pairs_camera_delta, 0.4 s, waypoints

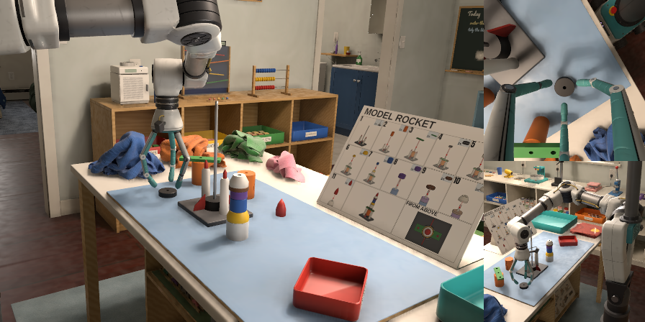R -202 56 1261, -4 96 27, -82 -18 54, 59, tips 0 -36 200, 31 18 200, -31 18 200. Camera 456, 4 -96 -27

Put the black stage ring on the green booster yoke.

position x=-1 y=+26 z=+7 grip=+1 thumb thumb_x=+0 thumb_y=+0 thumb_z=+0 index index_x=+0 index_y=+0 index_z=+0 middle middle_x=+0 middle_y=+0 middle_z=+0
